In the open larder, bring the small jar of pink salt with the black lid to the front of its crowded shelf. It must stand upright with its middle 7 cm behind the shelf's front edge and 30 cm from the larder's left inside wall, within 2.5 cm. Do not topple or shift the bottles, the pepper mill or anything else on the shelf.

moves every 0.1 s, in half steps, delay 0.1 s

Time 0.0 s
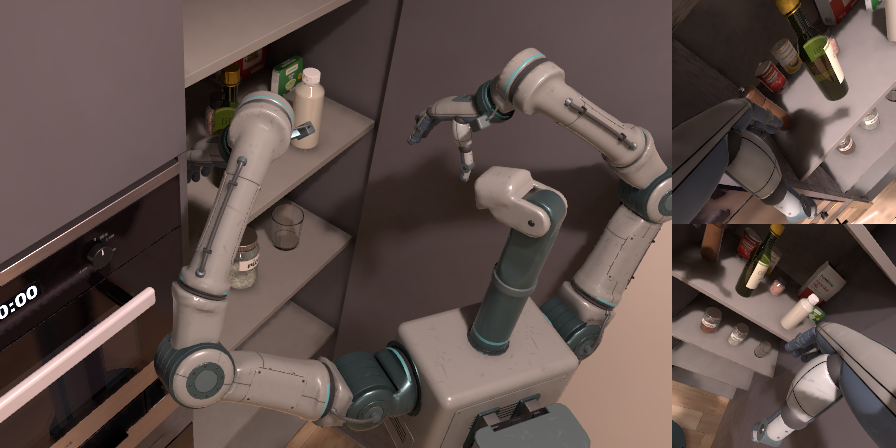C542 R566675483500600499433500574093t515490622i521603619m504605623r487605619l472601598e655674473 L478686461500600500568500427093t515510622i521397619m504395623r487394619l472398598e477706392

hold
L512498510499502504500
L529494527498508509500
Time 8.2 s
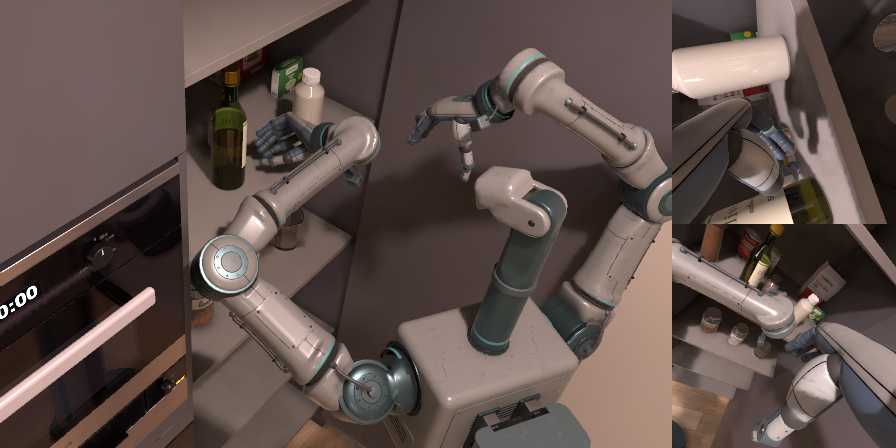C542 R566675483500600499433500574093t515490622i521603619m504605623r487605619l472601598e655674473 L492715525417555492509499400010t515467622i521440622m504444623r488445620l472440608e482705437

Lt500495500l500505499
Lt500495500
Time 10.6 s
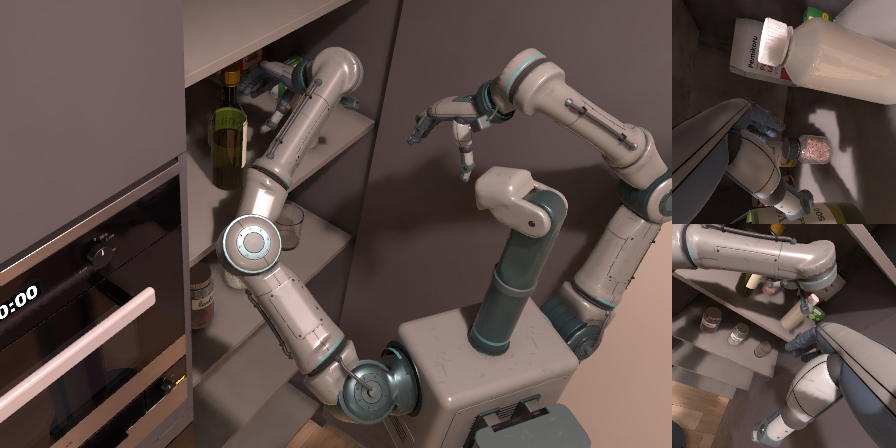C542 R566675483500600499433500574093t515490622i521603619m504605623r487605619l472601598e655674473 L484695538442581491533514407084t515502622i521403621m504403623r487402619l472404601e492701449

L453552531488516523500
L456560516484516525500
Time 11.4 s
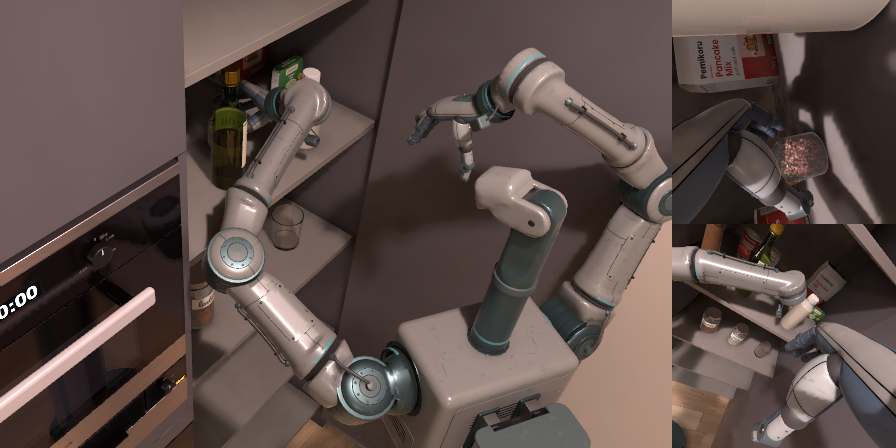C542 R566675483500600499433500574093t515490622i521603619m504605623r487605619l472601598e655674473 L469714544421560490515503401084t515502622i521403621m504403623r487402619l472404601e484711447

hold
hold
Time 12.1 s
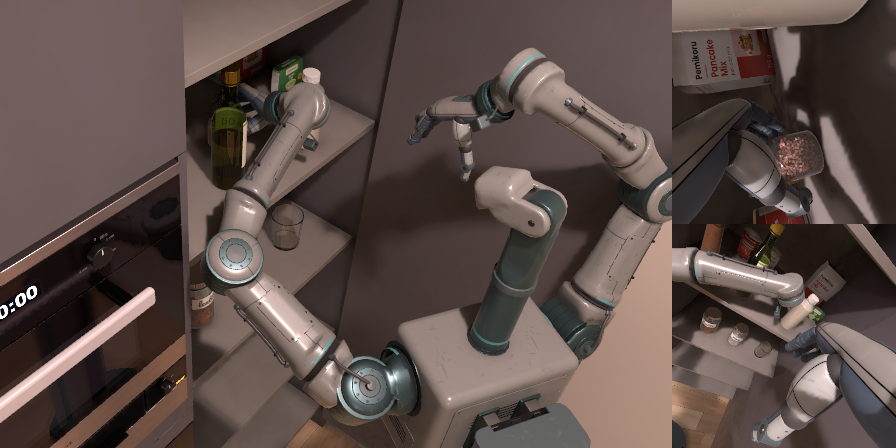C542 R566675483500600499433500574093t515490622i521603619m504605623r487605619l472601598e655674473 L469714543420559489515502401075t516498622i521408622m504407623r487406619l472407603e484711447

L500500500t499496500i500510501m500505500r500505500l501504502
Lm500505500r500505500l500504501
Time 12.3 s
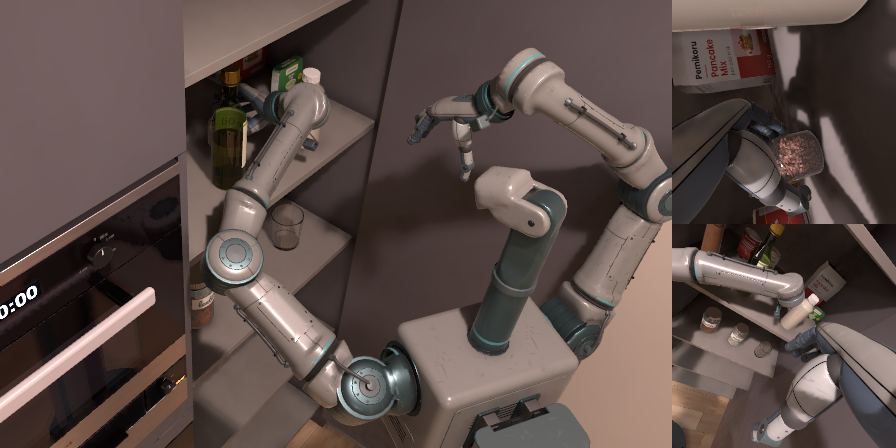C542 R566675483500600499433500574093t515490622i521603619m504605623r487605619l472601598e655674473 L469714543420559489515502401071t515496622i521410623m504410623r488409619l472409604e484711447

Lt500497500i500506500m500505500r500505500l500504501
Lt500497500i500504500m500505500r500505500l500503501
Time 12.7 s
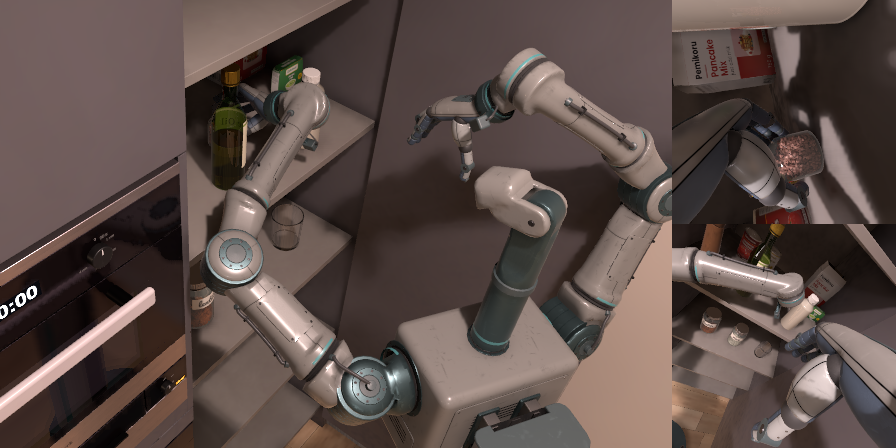C542 R566675483500600499433500574093t515490622i521603619m504605623r487605619l472601598e655674473 L469714543420559489515502401059t515492622i521419623m504416623r488415619l472414605e484711447

Lt500496500i500501500m500505500r500505500l500503501
Lt500496500i500499500m500505500r500505500
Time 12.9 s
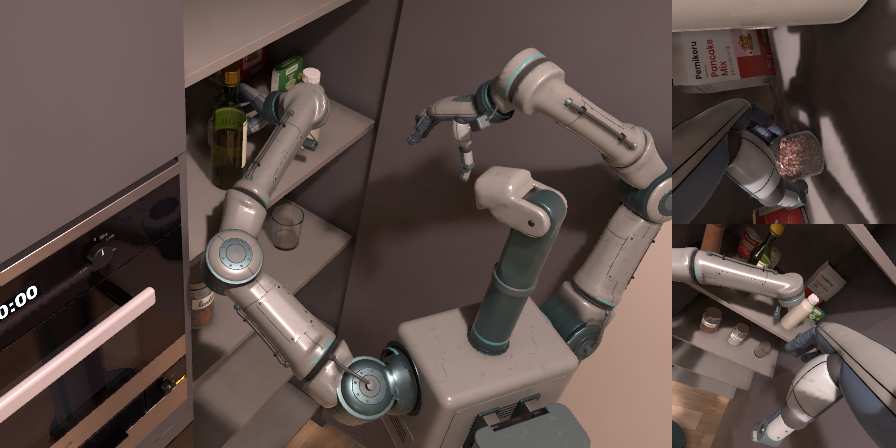C542 R566675483500600499433500574093t515490622i521603619m504605623r487605619l472601598e655674473 L469714544420559489515502401055t515490622i521421623m504419623r488418619l472412605e484711447

Lt500499500m500505500r500505500l500504501
Lt500502500m500505500r500505500l500505501
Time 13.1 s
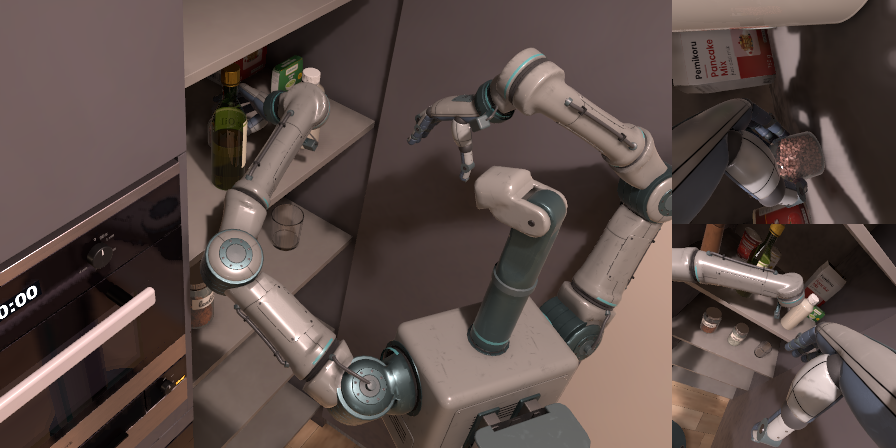C542 R566675483500600499433500574093t515490622i521603619m504605623r487605619l472601598e655674473 L469714543420559489515502401052t515488622i521420623m504421623r488421619l472416606e484711447

Lt500495500i500503500m500502500r500505500l500508502
Lt501484498i500508500m500503499
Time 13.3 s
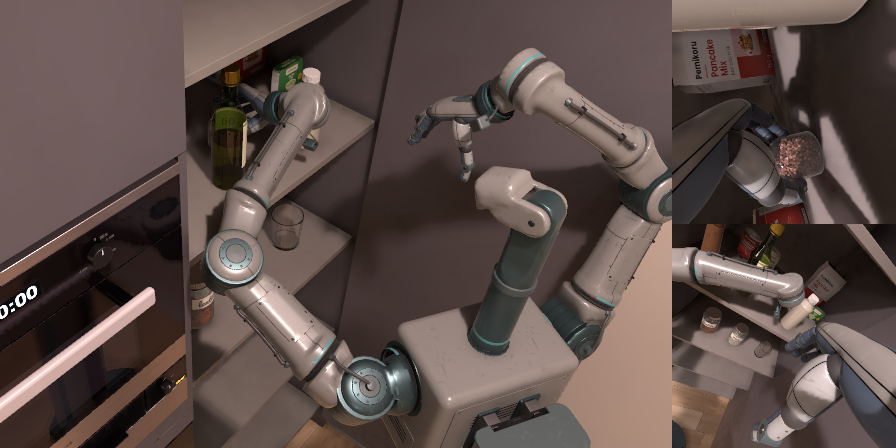C542 R566675483500600499433500574093t515490622i521603619m504605623r487605619l472601598e655674473 L469714543420559489515502401053t515490622i521420623m504423623r488424619l472419606e484711447

Lt502475495i500512499m500504498
Li499512499m500506498
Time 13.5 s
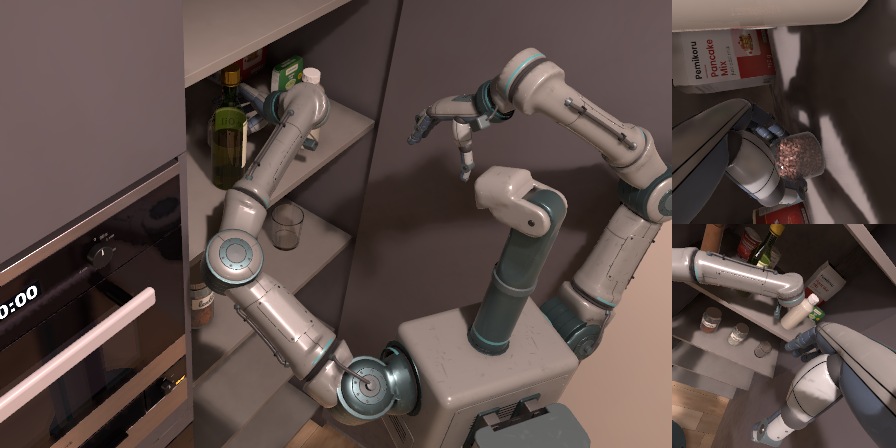C542 R566675483500600499433500574093t515490622i521603619m504605623r487605619l472601598e655674473 L469714543420559489515502401050t515486622i521421623m504422623r488426619l472424607e484711447

Lt501478495i499515498m500510498r500502500l500502500
Lm500511498
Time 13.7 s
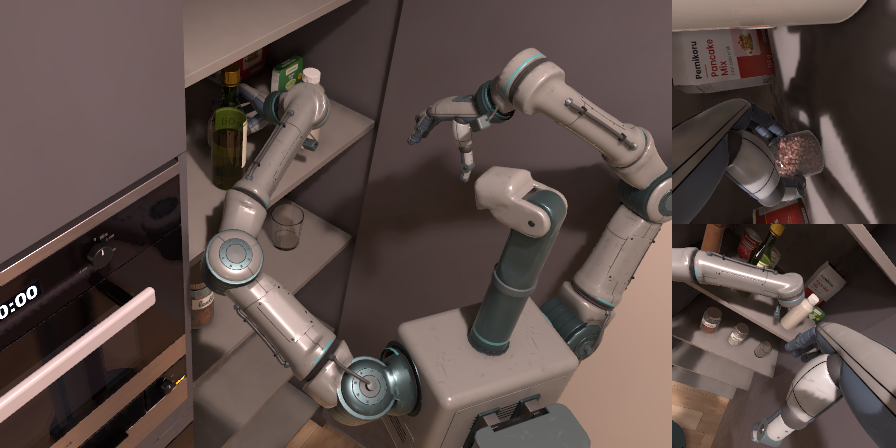C542 R566675483500600499433500574093t515490622i521603619m504605623r487605619l472601598e655674473 L469714543420559489515502401049t515484622i521420623m504421623r488426619l472424607e484711447

Ll500503500
Ll500501500
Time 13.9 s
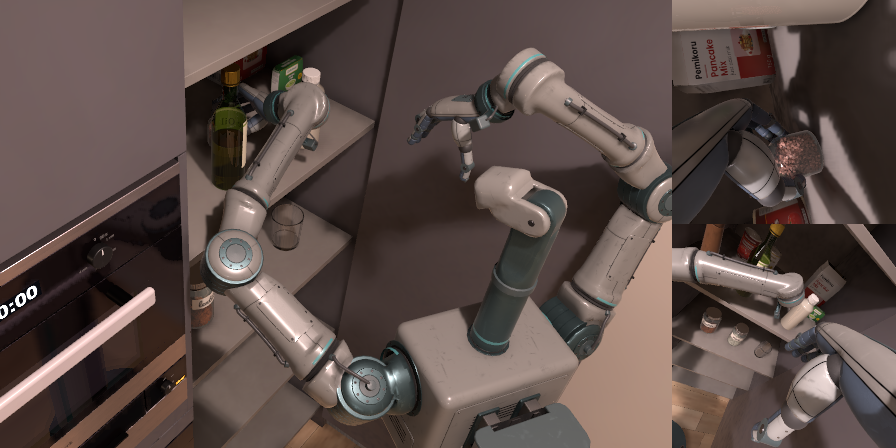C542 R566675483500600499433500574093t515490622i521603619m504605623r487605619l472601598e655674473 L469714544420559489515502401048t515485622i521421623m504422623r488428619l472426607e484711447

hold
L500498500500502502500
L496488503
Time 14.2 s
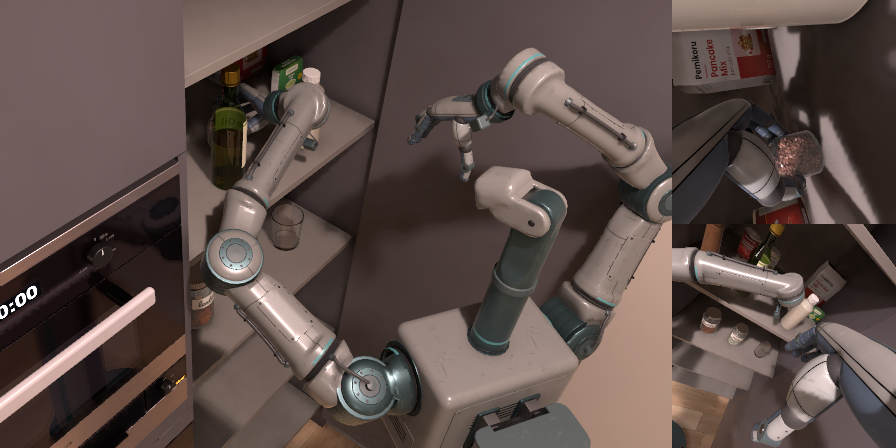C542 R566675483500600499433500574093t515490622i521603619m504605623r487605619l472601598e655674473 L469714544420559489515502401048t515485622i521421623m504422623r488428619l472426607e484711447

L498478502
L515476495
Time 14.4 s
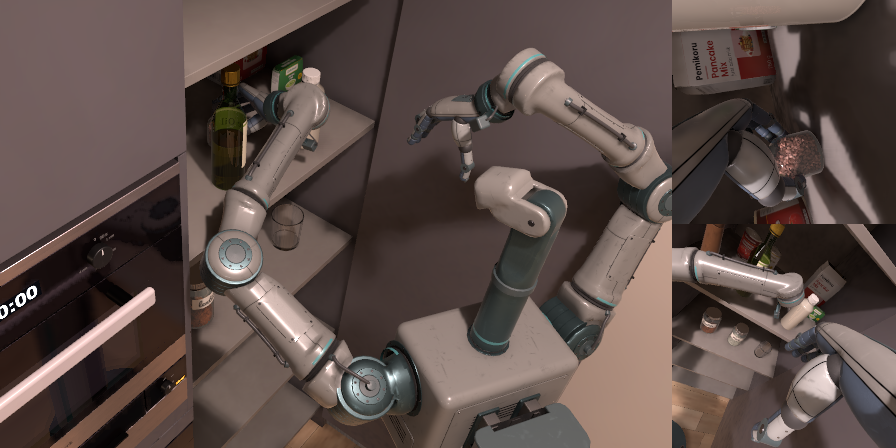C542 R566675483500600499433500574093t515490622i521603619m504605623r487605619l472601598e655674473 L469713544420559490515502401048t516485622i521421623m504422623r488428619l472426608e485711447

L533482482500502500500
L545490469
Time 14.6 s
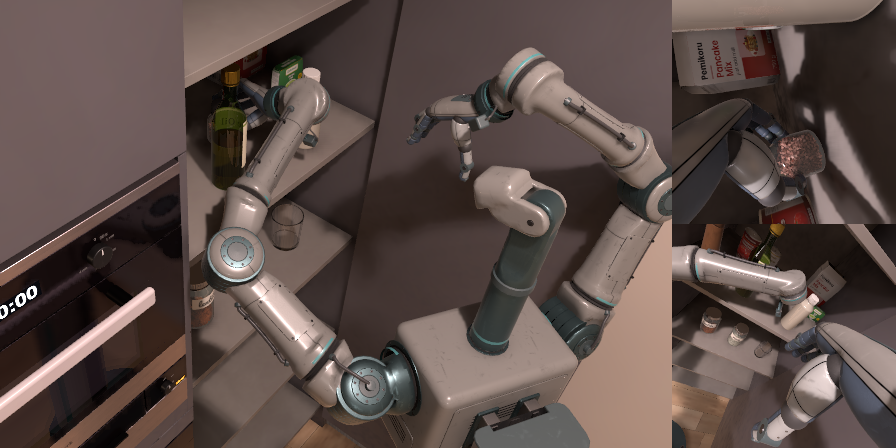C542 R566675483500600499433501574093t515490622i521603619m504605623r487605619l472601598e655674473 L471711543420559490514502401048t516485622i521422623m504422623r488428619l472426608e485709446

L549496458
L553502455
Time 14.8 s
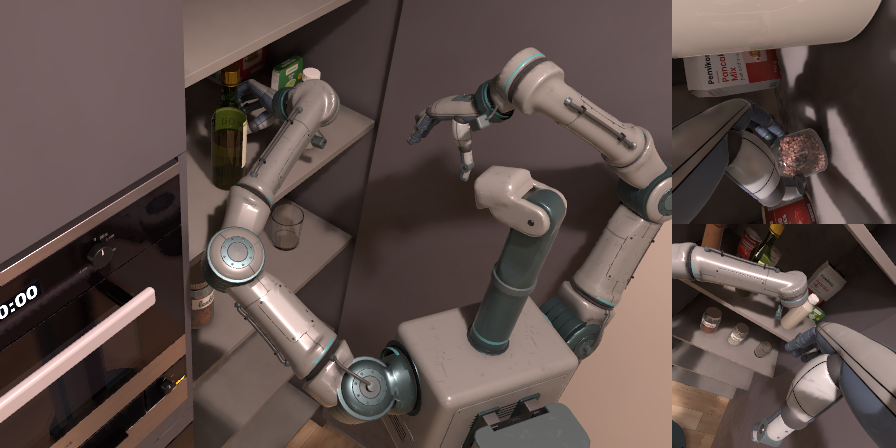C542 R566675483500600499433500574093t515490622i521603619m504605623r487605619l472601598e655674473 L476710539420559491513503401047t516485622i521422623m504423623r488428619l472426608e484708444

L551504456500498500500t499478495m501507499r500504499
L549506458
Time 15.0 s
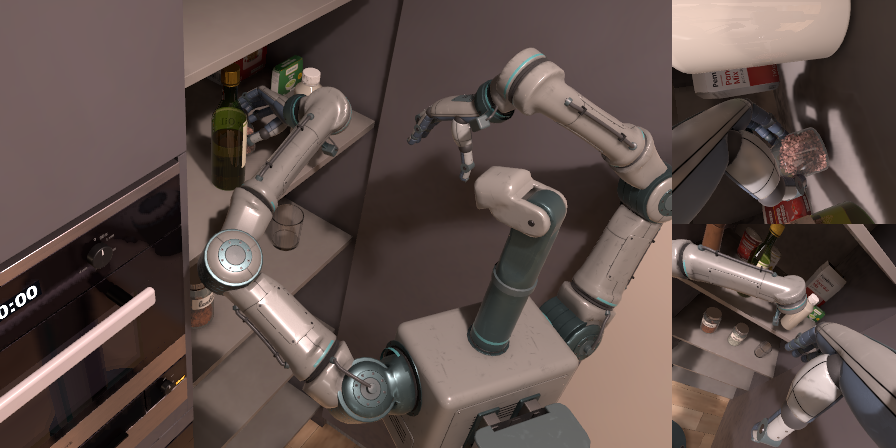C542 R566675483500600499433500574093t515490622i521603619m504605623r487605619l472601598e655674473 L482711534420559491513503401047t516485622i521422623m504424623r488428619l472426608e483706441

L546506463
L539508468
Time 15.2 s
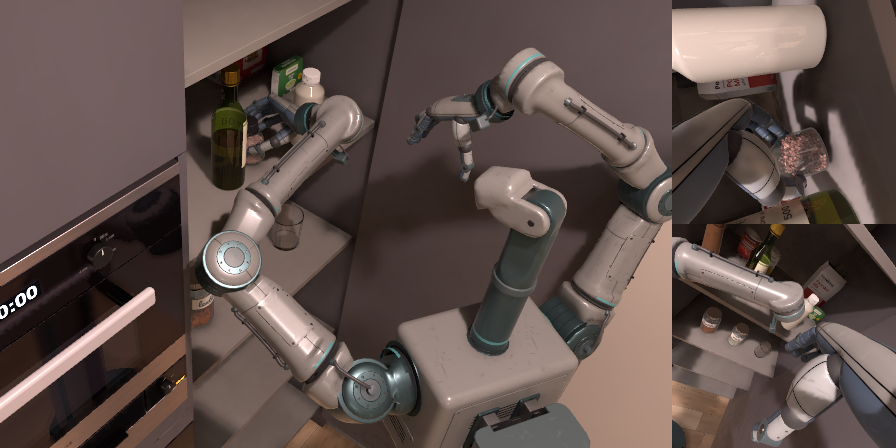C542 R566675483500600499433501574093t515490622i521603619m504605623r487605619l472601598e655674473 L487711530420559491514503401047t516485622i521422623m504424623r488429619l472426608e483705440

L530512476
L518514486
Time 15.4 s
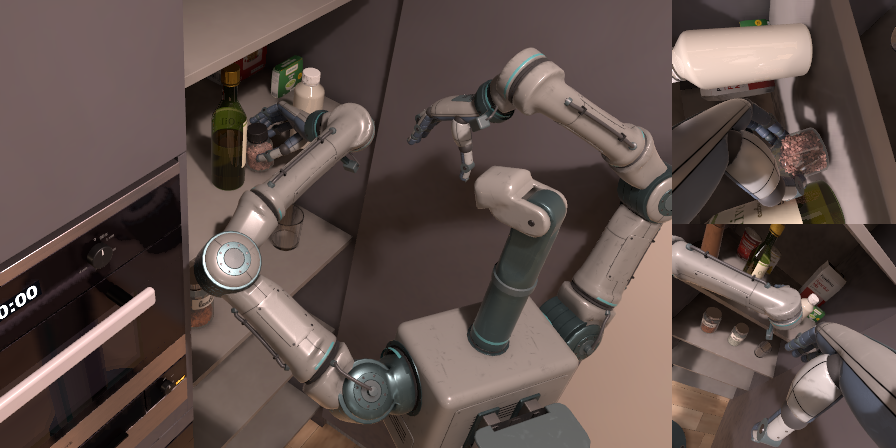C542 R566675483500600499433500574093t515490622i521603619m504605623r487605619l472601598e655674473 L491712527420559491514503401047t516485622i521422623m504424623r488429619l472426608e483704439

L509518494
hold
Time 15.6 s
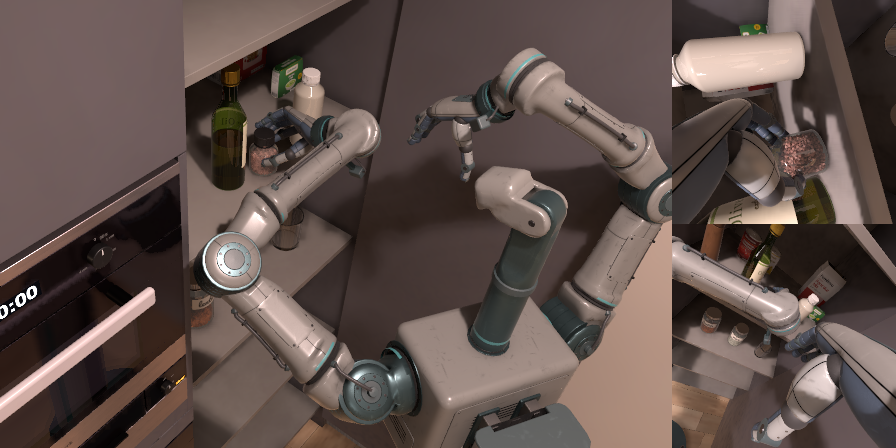C542 R566675483500600499433500574093t515490622i521603619m504605623r487605619l472601598e655674473 L492713525419558491514504401047t515485622i521422623m504423623r487429619l472426608e483704438

L500514500
hold
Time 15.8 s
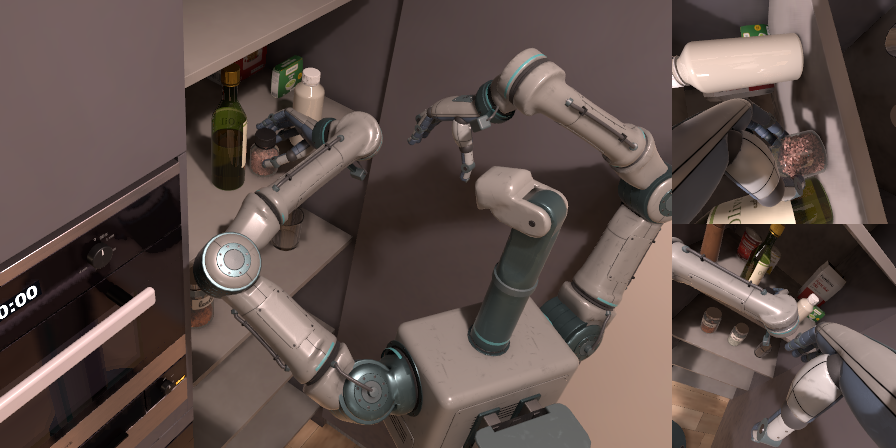C542 R566675483500600499433500574093t515490622i521603619m504605623r487605619l472601598e655674473 L493713525419558491514505401047t514485622i520422623m503423623r487429619l472426608e483704438

Lr500501500
L500500500500500500500
hold
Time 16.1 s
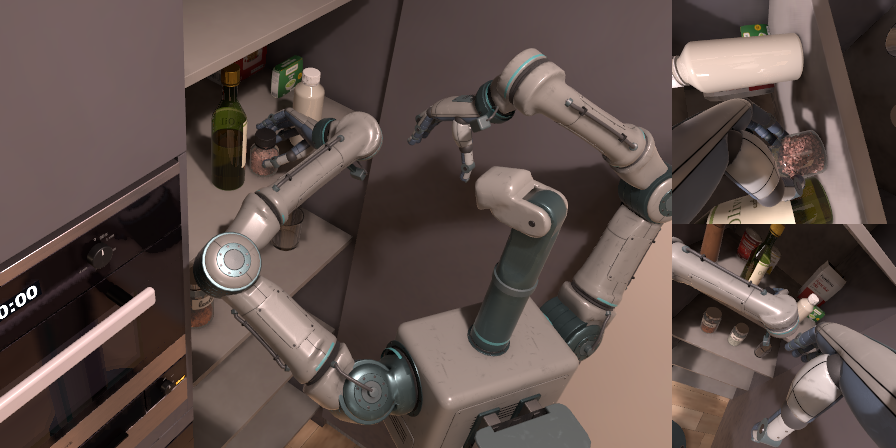C542 R566675483500600499433500574093t515490622i521603619m504605623r487605619l472601598e655674473 L493713525419558492514505401047t514485622i520422623m503423623r487429619l472426608e483704438

hold
L498502502
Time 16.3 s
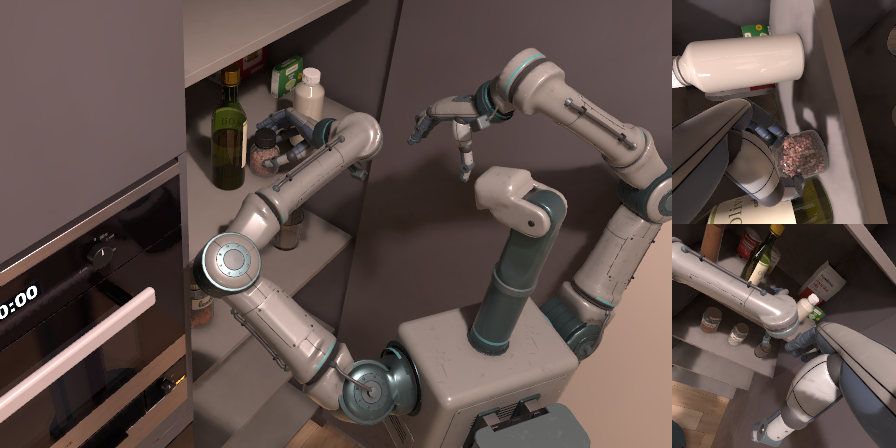C542 R566675483500600499433500574093t515490622i521603619m504605623r487605619l472601598e655674473 L493713525419558492514505401047t514485622i521422623m504423623r487429619l472426608e483704438

hold
hold
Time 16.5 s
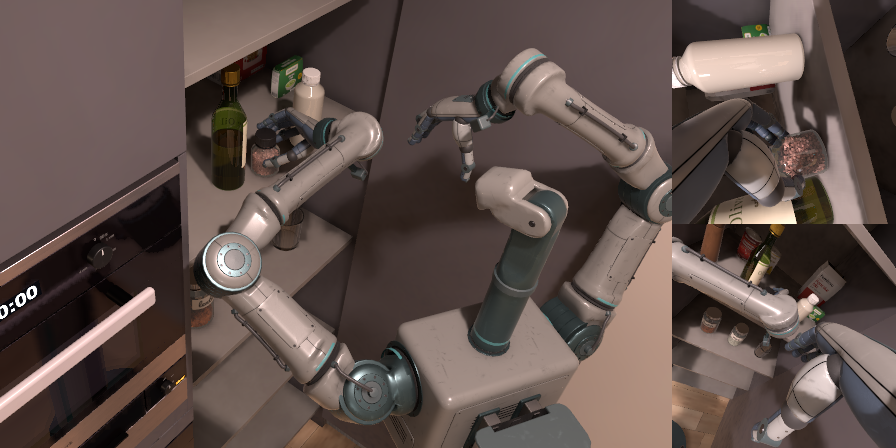C542 R566675483500600499433500574093t515490622i521603619m504605623r487605619l472601598e655674473 L493713525419558491514505401047t514485622i521422623m504423623r487429619l472426608e483704438

hold
L498500500500500500500
hold
